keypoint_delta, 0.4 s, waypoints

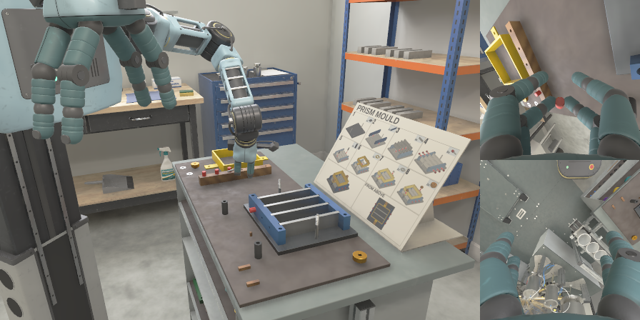R -131 83 361, 0 100 0, 46 0 89, 112, tips 19 -66 131, 19 66 131, -19 66 131, -19 -66 131. L 0 425 1013, -4 83 55, -9 54 -83, 29, tips 18 22 131, 19 -23 131, -19 -12 129, -19 13 129. Base. Camera 539, -1 37 93, 100 3 0

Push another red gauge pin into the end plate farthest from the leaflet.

R500500500500500500500499500 L498491436485507481563529455i500500500m500513494r500487494 B500500500
